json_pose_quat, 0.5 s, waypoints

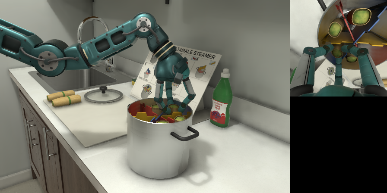R 91 -642 161, 4 -9 -99, 41 91 -7, 26, tips 0 -24 151, 15 8 151, -19 11 152. Camera -593 -561 449, 94 0 -35, 1 -100 2
{"arm": {"position": [0.091, -0.642, 0.161], "rotation": [0.031, 0.207, 0.977, -0.041], "gripper": 0.026, "thumb": [0.000, -0.024, 0.151], "index": [0.015, 0.008, 0.151], "middle": [-0.019, 0.011, 0.152]}}

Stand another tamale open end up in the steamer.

{"arm": {"position": [0.091, -0.642, 0.178], "gripper": 0.040, "thumb": [0.000, -0.031, 0.152], "index": [0.024, 0.014, 0.152], "middle": [-0.026, 0.015, 0.152]}}
